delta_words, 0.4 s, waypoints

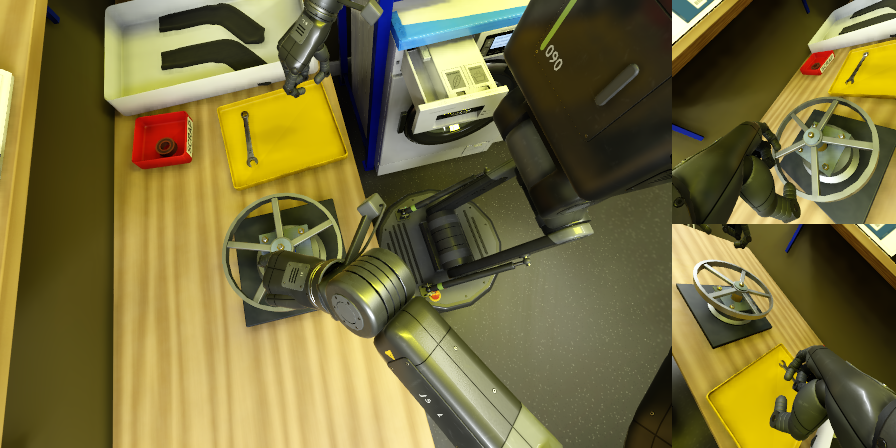R -84 520 468, 0 100 0, -79 0 -62, 13, tips 17 27 106, 18 67 108, 6 44 74, -10 40 66, -21 39 60. L -89 514 78, -5 100 2, 96 5 -26, 32, tips 16 -14 108, 16 -79 109, 7 -43 74, -10 -40 66, -21 -40 59. Base. Camera 710, -5 95 31, 100 6 0

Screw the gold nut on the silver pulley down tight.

R away 1 cw 1 open 1t500500500i500500500m500500500l500500500 L right 61 up 28 near 70 ccw 12 tipright 2 open 1t500501500i500500500m500500501r500500500l500500500 B500500500
